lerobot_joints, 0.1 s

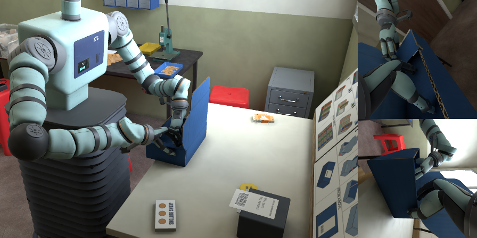R joints 48 62 -69 120 4 -22 26, 466 -93 838, 68 19 -71, 4 96 29, 28, tips 12 18 104, 17 56 104, 3 60 103. L joints 30 19 -30 108 70 -91 -8, 434 25 792, 17 0 -99, -19 98 -3, 81, tips 12 13 102, 17 -87 104, 3 -88 105. Torso joints 221. Base. Camera 803 -1000 1462, -30 83 -47, 94 35 2
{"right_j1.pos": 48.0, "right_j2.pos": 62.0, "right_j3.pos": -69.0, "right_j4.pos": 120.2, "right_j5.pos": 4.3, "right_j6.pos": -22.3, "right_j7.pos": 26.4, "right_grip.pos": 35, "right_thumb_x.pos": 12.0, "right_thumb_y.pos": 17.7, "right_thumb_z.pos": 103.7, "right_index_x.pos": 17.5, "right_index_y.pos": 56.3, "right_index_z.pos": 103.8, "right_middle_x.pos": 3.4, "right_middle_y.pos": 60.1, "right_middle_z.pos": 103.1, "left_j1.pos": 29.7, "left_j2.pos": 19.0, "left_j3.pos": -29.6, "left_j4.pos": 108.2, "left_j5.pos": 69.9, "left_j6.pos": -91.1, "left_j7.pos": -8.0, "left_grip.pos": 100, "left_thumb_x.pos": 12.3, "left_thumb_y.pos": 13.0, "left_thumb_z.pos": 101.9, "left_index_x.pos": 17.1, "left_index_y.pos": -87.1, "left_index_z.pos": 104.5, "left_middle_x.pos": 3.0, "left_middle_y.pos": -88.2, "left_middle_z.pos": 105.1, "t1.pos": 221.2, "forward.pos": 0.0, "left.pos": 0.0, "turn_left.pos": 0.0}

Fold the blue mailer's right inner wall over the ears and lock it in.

{"right_j1.pos": 58.4, "right_j2.pos": 61.5, "right_j3.pos": -78.3, "right_j4.pos": 121.1, "right_j5.pos": 13.9, "right_j6.pos": -31.7, "right_j7.pos": 24.1, "right_grip.pos": 0, "right_thumb_x.pos": 16.4, "right_thumb_y.pos": 52.1, "right_thumb_z.pos": 90.1, "right_index_x.pos": 17.5, "right_index_y.pos": 40.3, "right_index_z.pos": 98.8, "right_middle_x.pos": 3.4, "right_middle_y.pos": 49.1, "right_middle_z.pos": 101.1, "left_j1.pos": 29.0, "left_j2.pos": 18.9, "left_j3.pos": -29.5, "left_j4.pos": 106.7, "left_j5.pos": 69.8, "left_j6.pos": -89.7, "left_j7.pos": -10.0, "left_grip.pos": 91, "left_thumb_x.pos": 17.3, "left_thumb_y.pos": 1.9, "left_thumb_z.pos": 104.6, "left_index_x.pos": 18.2, "left_index_y.pos": -88.4, "left_index_z.pos": 104.0, "left_middle_x.pos": 5.5, "left_middle_y.pos": -81.1, "left_middle_z.pos": 106.9, "t1.pos": 220.4, "forward.pos": -0.1, "left.pos": 0.0, "turn_left.pos": 0.0}
